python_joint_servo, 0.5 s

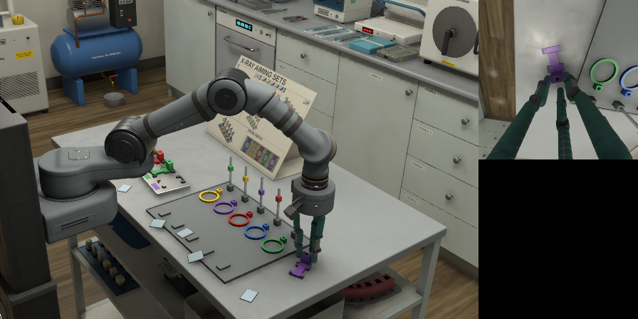R joints 23 25 50 77 -17 61 -118, 505 -400 29, 0 -1 -100, -81 59 -1, 31. Torso joints 765. Base. Camera -405 -1285 951, 54 70 -47, 80 -60 2
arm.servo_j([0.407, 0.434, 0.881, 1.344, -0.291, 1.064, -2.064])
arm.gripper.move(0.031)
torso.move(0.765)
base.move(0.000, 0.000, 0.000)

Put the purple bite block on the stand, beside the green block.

arm.servo_j([0.447, 0.368, 0.690, 1.299, -0.380, 1.354, -2.120])
arm.gripper.move(0.021)
